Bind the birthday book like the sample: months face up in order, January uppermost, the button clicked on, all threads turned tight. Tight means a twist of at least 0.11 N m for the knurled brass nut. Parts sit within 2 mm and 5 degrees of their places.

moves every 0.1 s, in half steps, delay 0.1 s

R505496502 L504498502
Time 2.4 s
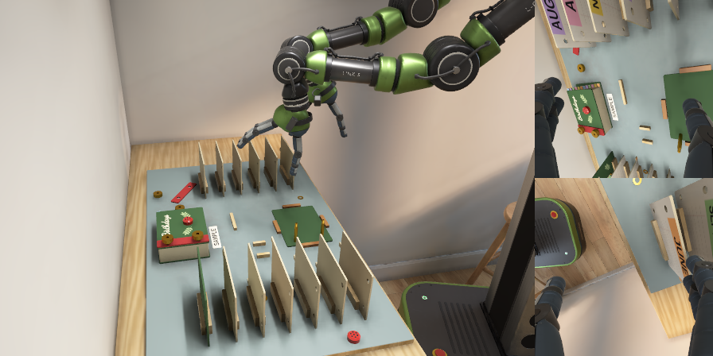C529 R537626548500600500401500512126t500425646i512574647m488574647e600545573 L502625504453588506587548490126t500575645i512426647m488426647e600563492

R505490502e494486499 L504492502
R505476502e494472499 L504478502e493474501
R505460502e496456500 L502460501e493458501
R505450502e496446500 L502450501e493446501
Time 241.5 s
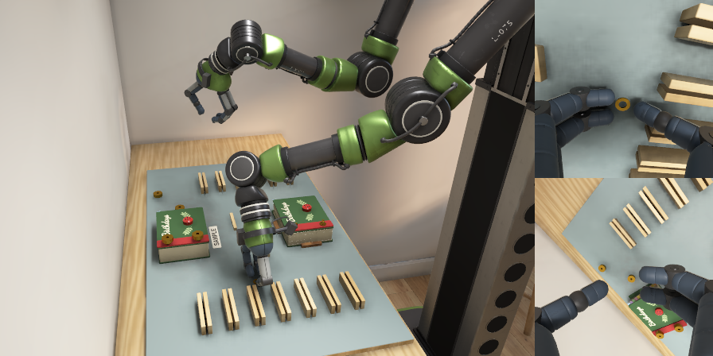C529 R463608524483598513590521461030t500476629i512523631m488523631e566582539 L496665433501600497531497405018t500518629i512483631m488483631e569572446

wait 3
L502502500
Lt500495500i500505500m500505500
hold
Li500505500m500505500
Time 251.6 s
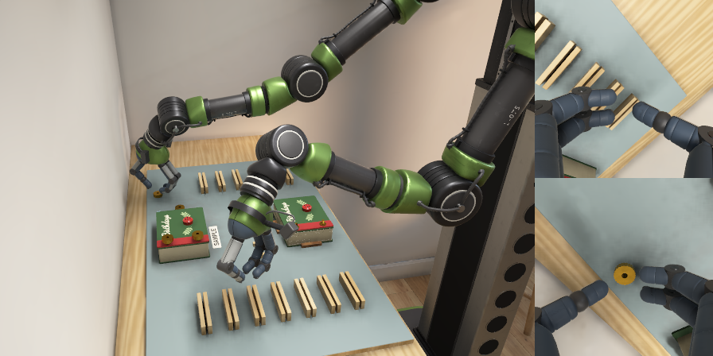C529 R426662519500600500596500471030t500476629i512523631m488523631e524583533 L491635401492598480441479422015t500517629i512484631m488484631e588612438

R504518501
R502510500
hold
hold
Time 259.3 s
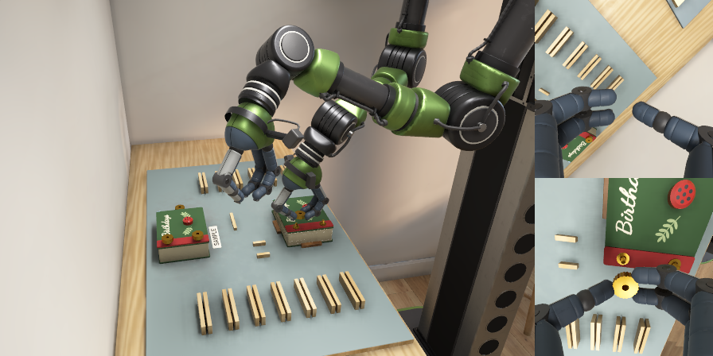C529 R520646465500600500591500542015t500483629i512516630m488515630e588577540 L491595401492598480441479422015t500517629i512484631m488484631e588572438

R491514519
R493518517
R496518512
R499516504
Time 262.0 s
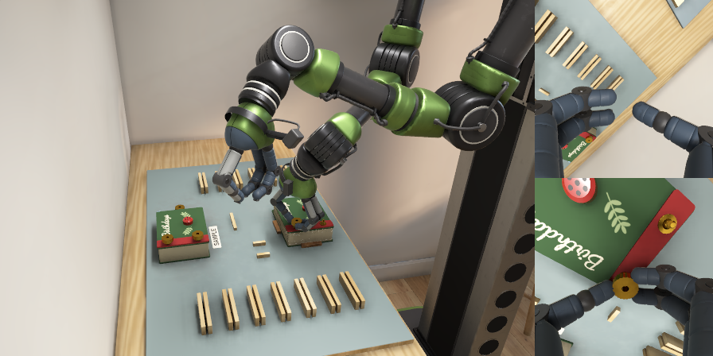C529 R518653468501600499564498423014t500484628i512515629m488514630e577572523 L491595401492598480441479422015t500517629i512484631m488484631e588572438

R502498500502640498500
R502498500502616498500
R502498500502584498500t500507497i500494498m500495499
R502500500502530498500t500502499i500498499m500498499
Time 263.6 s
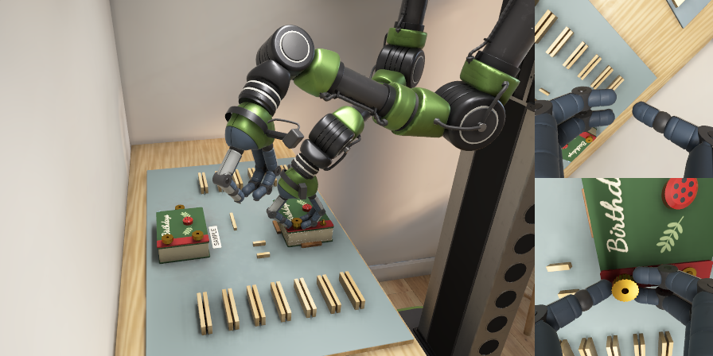C529 R518653468501600500594499533019t500479630i512516631m488515631e587577539 L492595401492598480441479422015t500517629i512484631m488484631e588572438

R500500502500524500500t500506497i500498498m500498498
R502500502500576500500t500510495i500495497m500495497
R502500502500614500500t500512494i500492496m500492496
R502498500500636500500t500510495
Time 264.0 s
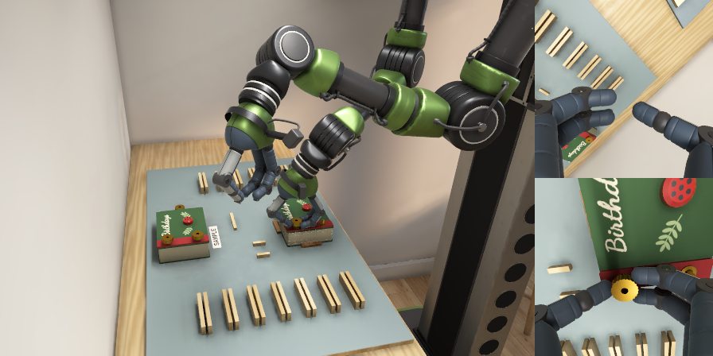C529 R518654468501600500600499501015t500482628i512515630m488514630e585576536 L491595401492598480441479422015t500517629i512484631m488484631e588572438

R500498502502644502500
R502496502502646502500
R502496502502646500500
R502498500502646500500t500510495
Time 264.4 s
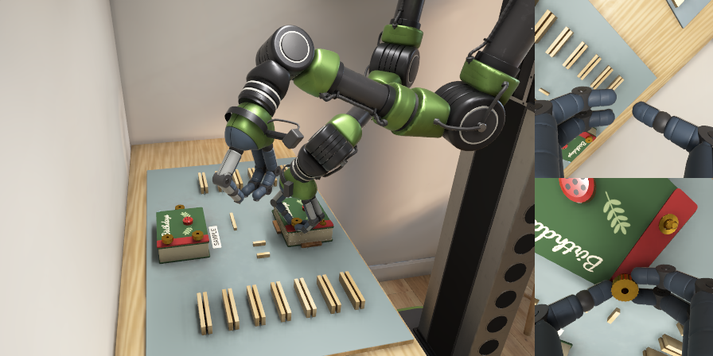C529 R518654468500600499564499423014t500483628i512515630m488513630e577572523 L491595401492598480441479422015t500517629i512484631m488484631e588572438

R502496500502640498500
R502496502502616498500
R502496502502582498500t500507497i500494498m500495498
R502496500502528500500t500502499i500498499m500498499
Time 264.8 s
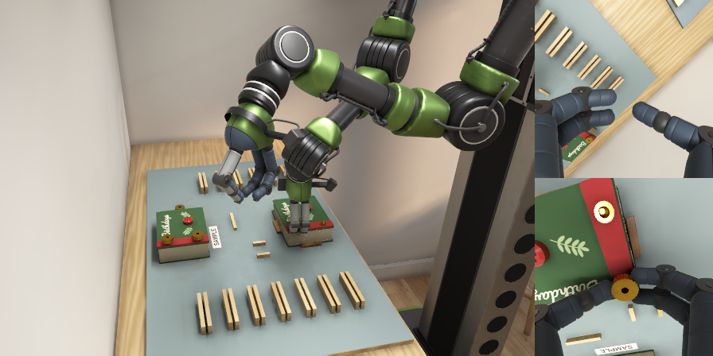C529 R518654468500600500496500400014t500483628i512515630m488513630e568567514 L491595401492598480441479422015t500517629i512484631m488484631e588572438

R502496500500478500500t500499500i500501500m500501500
R502498500498424500500t500498500i500502500m500502500
R502498500498386500500t500498500i500503500m500503500
R502498502500364500500t500499499
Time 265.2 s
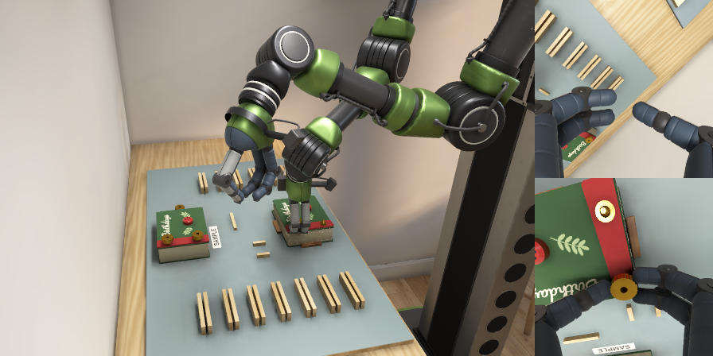C529 R518654468501600499529499404019t500480629i512517630m488515630e572569517 L492595401492598480441479422015t500517629i512484631m488484631e588572438

R502498502500356502500t500499499
R502500502500354502500
R502500502500354502500
R502498502498356502500m500502500
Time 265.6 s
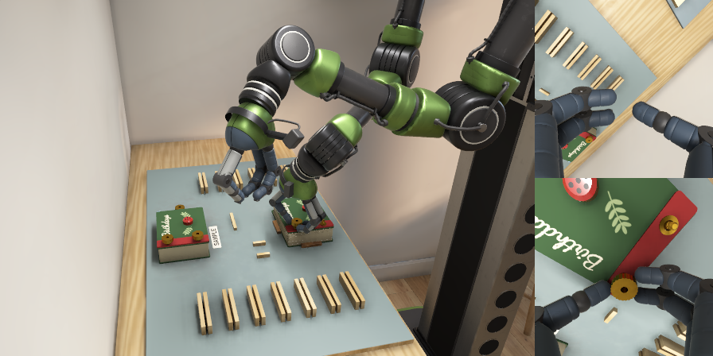C529 R518654468502600500592499461022t500479628i512519630m488516630e582575529 L492595401492598480441479422015t500517629i512484631m488484631e588572438

R500498502498360502500t500502501i500496500m500496500
R500498502497384504500t500503501i500495500
R500498502497418504500t500503501
R500498502498472502500i500501500m500501500
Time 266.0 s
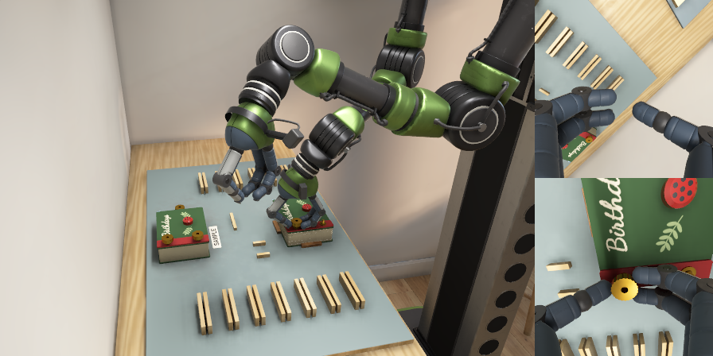C529 R518653468500600501594499533017t500481629i512516631m488514631e587577539 L492595401492598480441479422015t500517629i512484631m488484631e588572438

R500500502498524500500t500503498i500498498m500498498
R502500502498576498500t500507496i500494497m500494497
R502500502500614500500t500507496
R502498502500636500500
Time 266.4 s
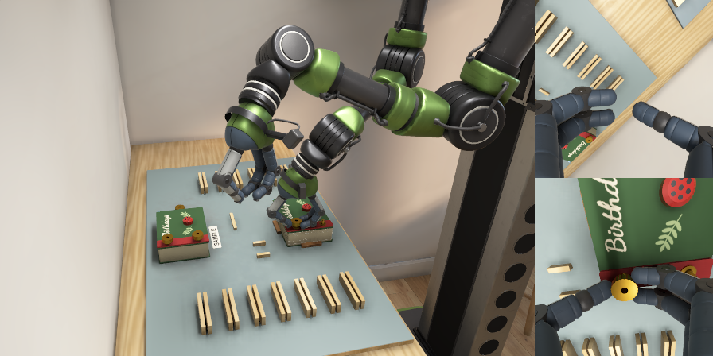C529 R518654468502600500600498501015t500482628i512515630m488514630e585576536 L491595401492598480441479422015t500517629i512484631m488484631e588572438

R500498502502644502500
R502498502502646500500t500508496i500495498m500494497
R502498502502646500500i500494498m500493497
R502498502502646500500t500510495i500493497m500492497
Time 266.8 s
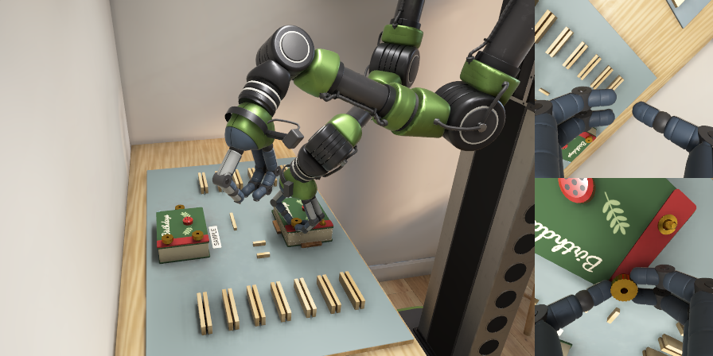C529 R518654468501600499564499423015t500482628i512515630m488513630e577572523 L491595401492598480441479422015t500517629i512484631m488484631e588572438

R502496502502640500500
R502496502502616498500
R502496502502582498500t500507496i500495498m500495497
R502498502502528498500t500502499i500498499m500498499
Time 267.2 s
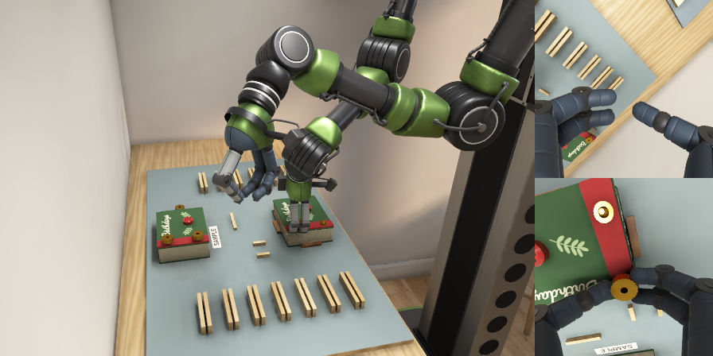C529 R518654468500600500496500400014t500482628i512515630m488513630e568567514 L491595401492598480441479422015t500517629i512484631m488484631e588572438

R502498500500478500500t500499500i500501500m500501500
R502498500498424500500t500498500i500502500m500502500
R502498500498386500500t500497500i500503500m500503500
R502498502500364502500
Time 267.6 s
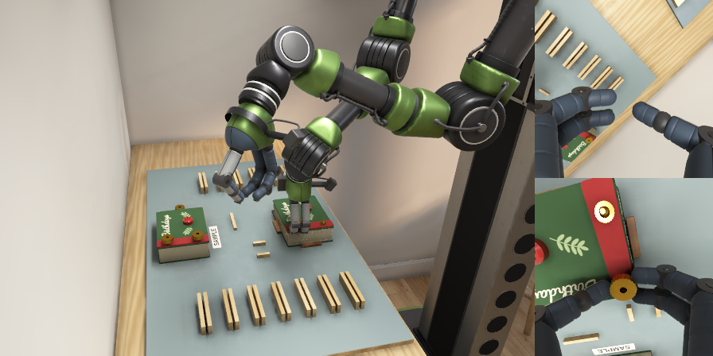C529 R519654468501600499529499404020t500479629i512517630m488515630e572569517 L492595401492598480441479422015t500517629i512484631m488484631e588572438

R500498502500356502500
R502498502500354502500t500501500i500502500m500503500
R500498502500354502500m500504500
R502498502498354502500
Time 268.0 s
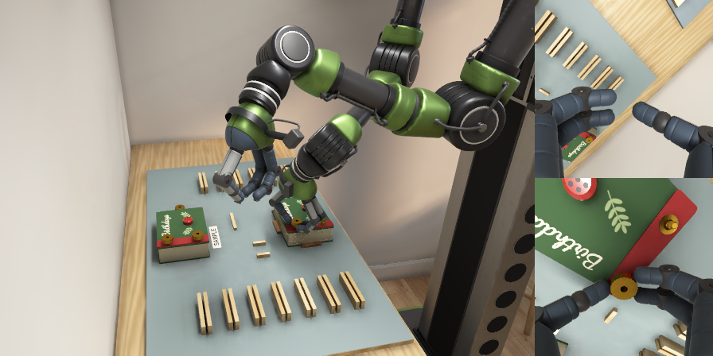C529 R518654468502600500592498461022t500479629i512519630m488518630e581575529 L492595401492598480441479422015t500517629i512484631m488484631e588572438

R502498502498360502500t500503500i500496500m500496500
R500498502497384504500t500504500m500495500
R500498502495414503500t500504501i500495500
R500498500497452504500t500499500i500500501m500495500
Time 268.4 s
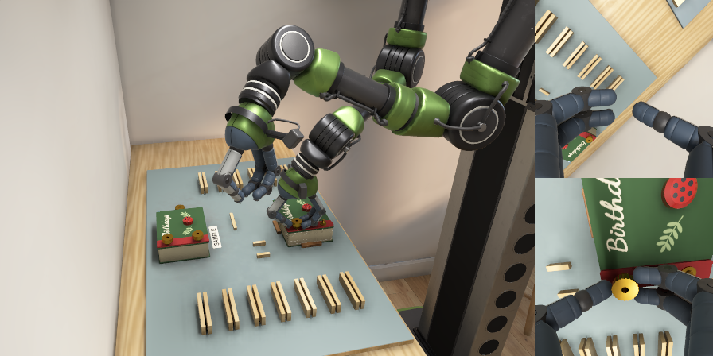C529 R518653468501600501594499533018t500482629i512517631m488516631e587577539 L492595401492598480441479422015t500517629i512484631m488484631e588572438

R500498500498478502500t500503498i500497498m500498498
Rt500506496i500495497m500495497
Rt500508495i500494496
Rt500507496i500494497
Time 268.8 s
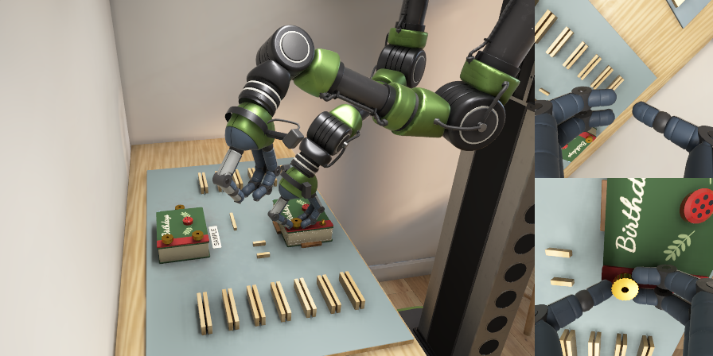C529 R518654468500600500591500542016t500482628i512516630m488514630e588577540 L491595401492598480441479422015t500517629i512484631m488484631e588572438

R502498502500504500500m500495498
R502498502500522500500t500506498
R502498502500546500500
R504498503500582498500
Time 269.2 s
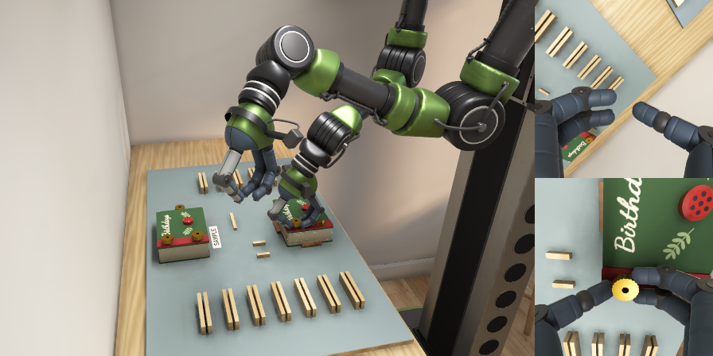C529 R518654468500600500595500532015t500482628i512516630m488514630e587577539 L491595401492598480441479422015t500517629i512484631m488484631e588572438

R502500502500614498500
R502498500502636500500
R500498500502644502500t500507497i500495498m500496498
R502498500502646502500t500508496i500494498m500495498
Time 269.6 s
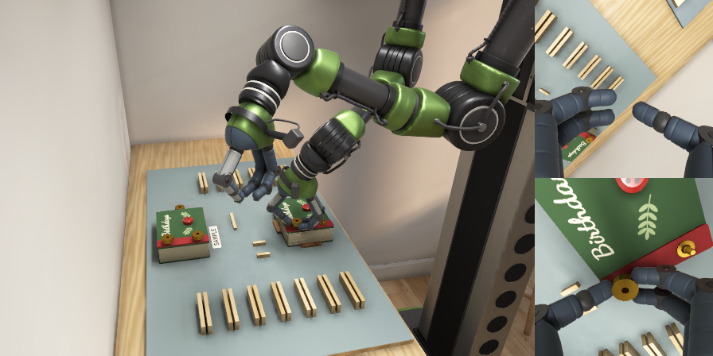C529 R518654468501600499591499458015t500482629i512516630m488514630e582575530 L491595401492598480441479422015t500517629i512484631m488484631e588572438

R502498500502646500500t500509495i500493497m500494497
R502498500502646498500t500510495i500492497
R502498500502640498500
R502498502502616498500
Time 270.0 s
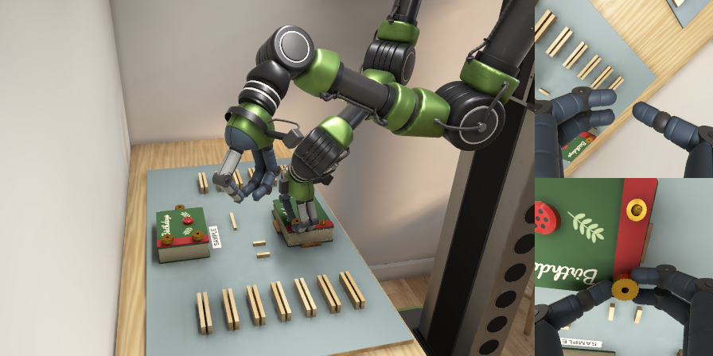C529 R518654468500600499525499403014t500483628i512516630m488513630e572569517 L491595401492598480441479422015t500517629i512484631m488484631e588572438

R502496500502582498500t500507496i500494497m500495498
R502498500500530498500t500502499i500498499m500498499
R502498500500478500500t500499500i500501500m500501500
R502498500498424500500t500498500i500502500m500502500
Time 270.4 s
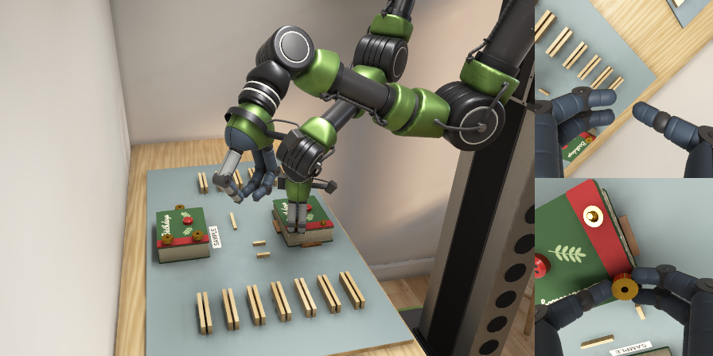C529 R518654468500600500498500400016t500482629i512516630m488514630e568566514 L491595401492598480441479422015t500517629i512484631m488484631e588572438

R502498500498386500500t500498500i500503500m500503500
R502498500498364500500
R502498502500356502500m500502500
R502498502500356502500
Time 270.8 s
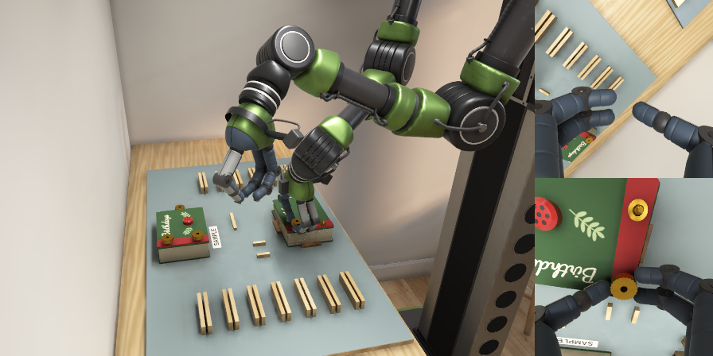C529 R518654468501600499567499425021t500480629i512519630m488516630e577572523 L492595401492598480441479422015t500517629i512484631m488484631e588572438

R502500502500356502500
R502500502500356502500
R502500502498360502500t500503501i500496500m500497501
R500498502498384502500t500504501i500495500m500496501
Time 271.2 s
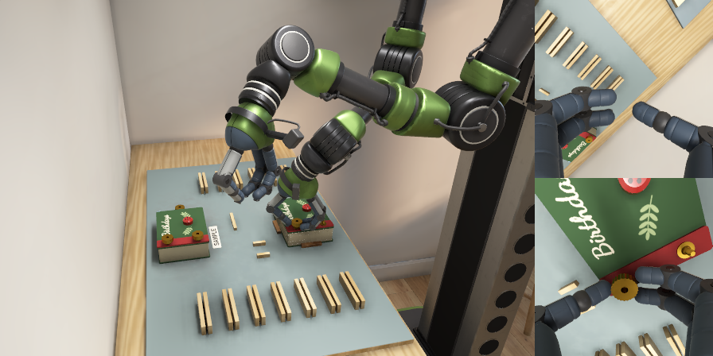C529 R519654468502600501600498504021t500480629i512519630m488517630e585576536 L491595401492598480441479422015t500517629i512484631m488484631e588572438

R498496500495418503500m500496500
R500498502498472502500t500501500i500499500m500499500
R500500502498522500500t500504497i500497498m500497498
R502500502500576498500t500508494i500494496m500494496
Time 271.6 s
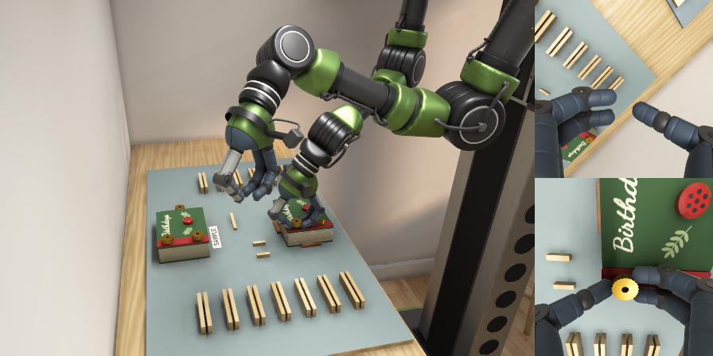C529 R518654468501600500595499531017t500482630i512516631m488515631e587577539 L492595401492598480441479422015t500517629i512484631m488484631e588572438

R502500502500614500500t500511493i500492496m500491495
R502498500502636502500
R500496500502644502500
R502496500502646502500
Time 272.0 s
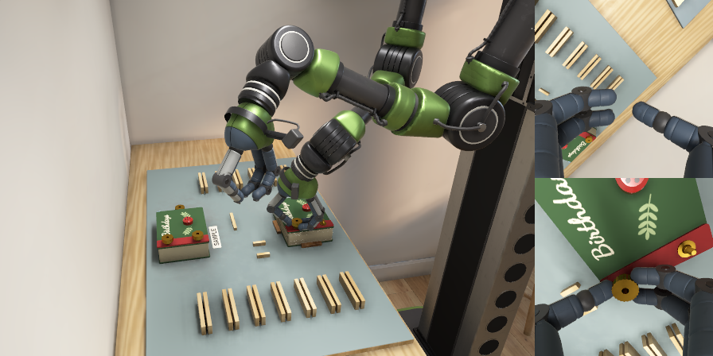C529 R518654468501600500591499458014t500483628i512515630m488514630e581575529 L491595401492598480441479422015t500517629i512484631m488484631e588572438

R502496500502646500500
R502496500502646500500
R502496502502640498500
R502496502502616498500
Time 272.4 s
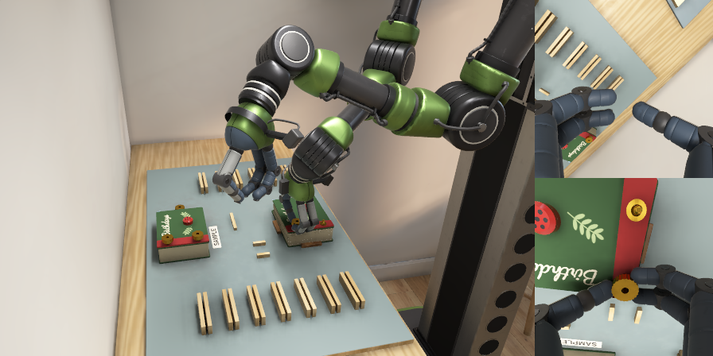C529 R518654468500600499525499403014t500483628i512515630m488514630e572569517 L491595401492598480441479422015t500517629i512484631m488484631e588572438

R502496500502582498500t500507497i500495498m500494498
R502496500500530498500t500502499i500498499m500498499
R502496500498478500500t500499500i500501500m500501500
R502498500498424500500t500498499i500502500m500502500
